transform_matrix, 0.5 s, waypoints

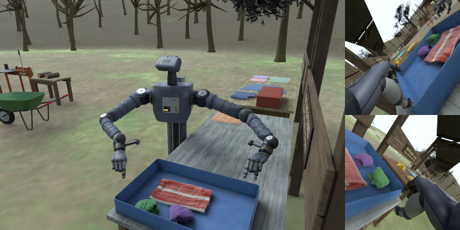R 717 -130 917, 43 17 -89, 82 34 46, 26, tips 15 18 124, 15 75 126, 6 43 74, -10 41 66, -22 39 59. L 653 511 942, 47 -19 -86, -65 58 -49, 62, tips 15 6 124, 15 -99 125, 6 -43 74, -10 -40 66, -22 -39 59. Base. Camera 1658 340 1616, -92 -20 -34, -20 98 -2
right matrix: -0.381 0.818 0.430 0.717 0.925 0.338 0.175 -0.130 -0.002 0.465 -0.886 0.917; gripper: 0.026; thumb: 0.015 0.018 0.124; index: 0.015 0.075 0.126; middle: 0.006 0.043 0.074; ring: -0.010 0.041 0.066; little: -0.022 0.039 0.059
left matrix: -0.589 -0.655 0.473 0.653 -0.794 0.579 -0.187 0.511 -0.151 -0.486 -0.861 0.942; gripper: 0.062; thumb: 0.015 0.006 0.124; index: 0.015 -0.099 0.125; middle: 0.006 -0.043 0.074; ring: -0.010 -0.040 0.066; little: -0.022 -0.039 0.059
base: 0.000 0.000 0.000

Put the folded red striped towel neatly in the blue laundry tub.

right matrix: -0.728 0.667 0.159 0.704 0.685 0.711 0.158 -0.003 -0.007 0.224 -0.975 0.918; gripper: 0.021; thumb: 0.015 0.021 0.125; index: 0.015 0.073 0.125; ring: -0.010 0.040 0.066; little: -0.021 0.039 0.060
left middle: 0.006 -0.044 0.074; little: -0.021 -0.039 0.059
